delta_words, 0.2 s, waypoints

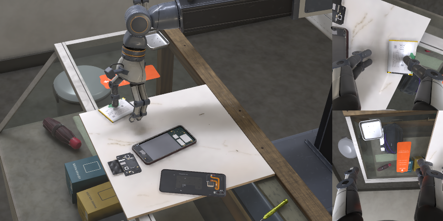R -63 787 1400, 0 100 0, 39 0 -92, 126, tips 0 -75 146, 12 74 147, -12 74 147. L -72 939 1119, -12 96 -25, -65 12 75, 69, tips 0 43 143, 12 -42 145, -12 -42 144. Camera 971, 2 64 77, 100 -4 0

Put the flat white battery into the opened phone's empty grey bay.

R right 0 L right 11 down 5 near 4 tipnear 1 tipright 1 close 1t500500501i500500500m500501499
